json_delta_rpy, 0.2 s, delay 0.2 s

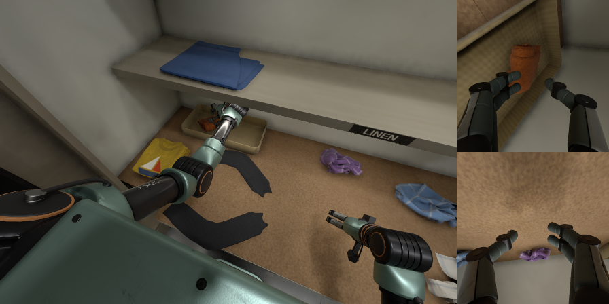R 421 -266 883, 49 0 -87, 9 99 5, 49, tips 0 -34 146, 12 32 146, -12 32 146. L 715 337 906, 38 60 -70, 38 59 71, 38, tips 0 28 145, 12 -27 147, -12 -27 147. Base. Head 22 52. Camera 123 28 1481, 57 23 -79, 37 -93 0

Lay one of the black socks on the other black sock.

{}
